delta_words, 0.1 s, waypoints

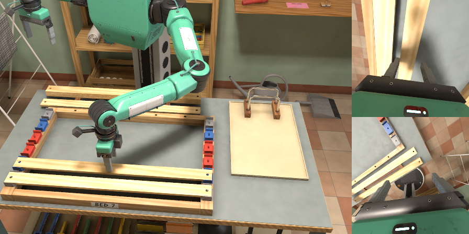R -527 692 1277, 0 100 0, -89 0 46, 110. L -225 927 849, 0 100 0, 9 0 100, 56. Base. Camera 1012, 0 65 76, 100 0 0

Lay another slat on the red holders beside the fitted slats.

R away 1 tipaway 0 L left 7 up 13 away 122 tipaway 0 B500500500
